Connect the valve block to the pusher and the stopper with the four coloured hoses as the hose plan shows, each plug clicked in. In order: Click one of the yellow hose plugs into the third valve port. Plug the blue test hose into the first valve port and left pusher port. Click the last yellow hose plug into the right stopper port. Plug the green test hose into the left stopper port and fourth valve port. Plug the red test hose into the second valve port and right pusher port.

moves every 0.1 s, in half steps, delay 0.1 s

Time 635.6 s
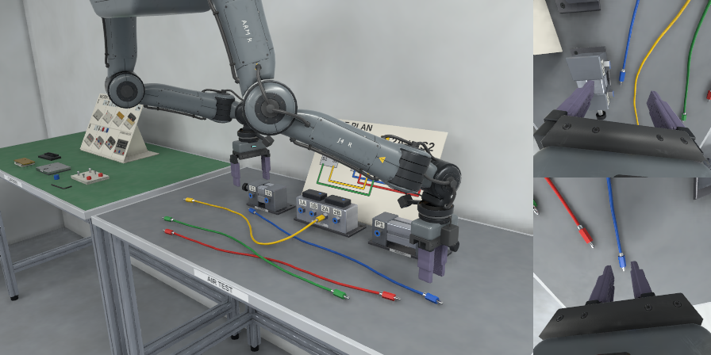C518 R580639484500600500580500560032e500544480 L484627621500600500414500449094e403546595

R500520500500502500500e511496492 L497510500
R500522500e513496494 L500510500500500500460
R499522498500502500500e512496499 L499512498500500500460
R498520501 L498510501500500500468
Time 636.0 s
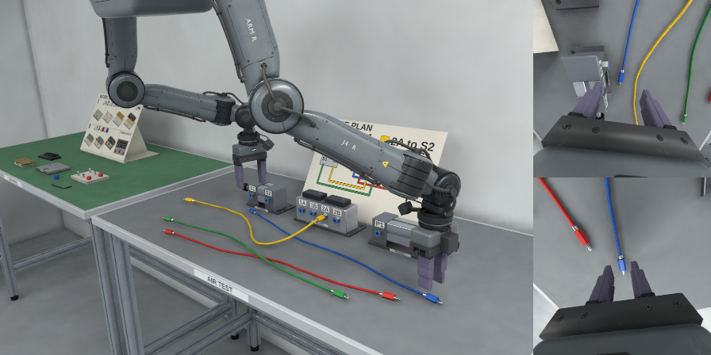C518 R581644484500600500580500559032e503544479 L484629620500600500415500448060e403546596

R500518500 L498510501
R502516499 L500522500
R500516500 L499538498
R500514500 L500554500
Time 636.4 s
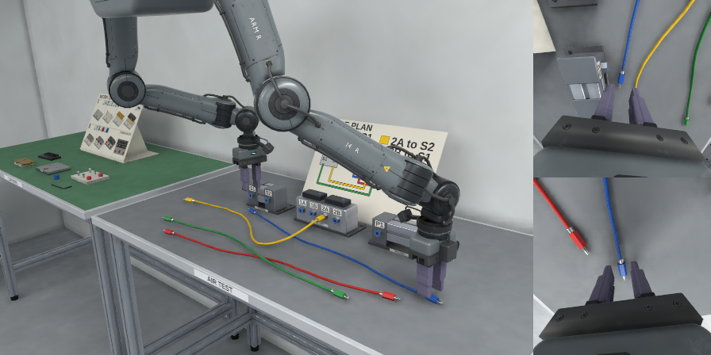C518 R580648484500600500581500559032e506543479 L484633620499600500415500448028e403546598

R500514500 L500564500
R500512500 L502562499
R500508500 L500554500
R500506500 L500540500
